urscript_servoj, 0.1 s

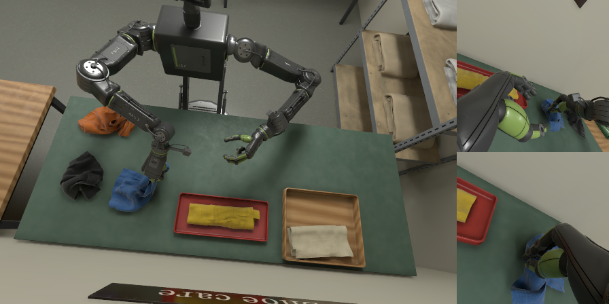R joints 109 15 -115 87 66 -73 97, 595 -64 99, 8 -4 -100, 94 -32 9, 0, tips 16 42 125, 24 48 125, 6 49 126, -10 43 56, -22 42 51. L joints 44 76 -39 115 116 -24 48, 486 195 230, 8 -97 -25, -100 -8 0, 52, tips 15 -13 124, 23 -80 125, 6 -80 125, -10 -41 66, -21 -39 59. Torso joints 378. Base. Camera 780 164 1005, -34 4 -94, -9 99 8
servoj([1.9026, 0.2643, -2.0110, 1.5222, 1.1478, -1.2674, 1.6973]) # right
rq_move(255) # right
set_thumb([0.016, 0.042, 0.125]) # right
set_index([0.024, 0.048, 0.125]) # right
set_middle([0.006, 0.049, 0.126]) # right
set_ring([-0.010, 0.043, 0.056]) # right
set_little([-0.022, 0.042, 0.051]) # right
servoj([0.7667, 1.3233, -0.6889, 2.0138, 2.0212, -0.4240, 0.8358]) # left
rq_move(118) # left
set_thumb([0.015, -0.013, 0.124]) # left
set_index([0.023, -0.080, 0.125]) # left
set_middle([0.006, -0.080, 0.125]) # left
set_ring([-0.010, -0.041, 0.066]) # left
set_little([-0.021, -0.039, 0.059]) # left
set_torso([0.378])
set_base([0.000, 0.000, 0.0000])

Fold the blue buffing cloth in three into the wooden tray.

servoj([1.9551, 0.3126, -1.9769, 1.5680, 1.1619, -1.2687, 1.6298]) # right
set_thumb([0.021, 0.082, 0.101]) # right
set_index([0.017, 0.030, 0.115]) # right
set_middle([0.003, 0.029, 0.112]) # right
set_little([-0.021, 0.042, 0.051]) # right
servoj([0.7677, 1.3233, -0.6893, 2.0136, 2.0201, -0.4244, 0.8370]) # left
rq_move(117) # left
set_little([-0.022, -0.040, 0.059]) # left
